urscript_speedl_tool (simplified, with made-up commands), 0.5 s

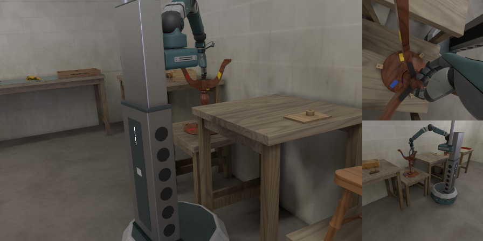R 139 200 1953, 3 80 59, -4 59 -80, 22, tips 13 31 124, 24 67 125, 6 70 125. Base. Camera 1154, -2 26 97, 100 6 0

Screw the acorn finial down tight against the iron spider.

speedl(in_tool([0.006, -0.003, -0.003, 0.00, -1.01, -1.33]), a=5)
rq_move(152)
set_thumb([0.003, -0.024, 0.000])
set_index([0.001, 0.015, 0.000])
set_middle([0.000, 0.006, 0.002])
set_base([0.000, 0.000, 0.000])
